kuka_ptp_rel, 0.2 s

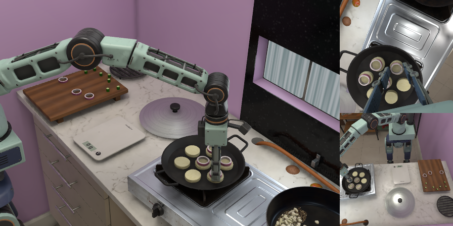R joints 40 60 -7 49 7 67 -3, 536 -468 152, 5 -4 -100, -68 -73 -1, 45. Torso joints 444. Base. Camera -231 -1235 1101, 50 65 -57, 80 -60 2

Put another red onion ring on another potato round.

PTP_REL {A1 -0.13, A2 -1.35, A3 -0.07, A4 0.26, A5 -0.08, A6 1.07, A7 0.09}
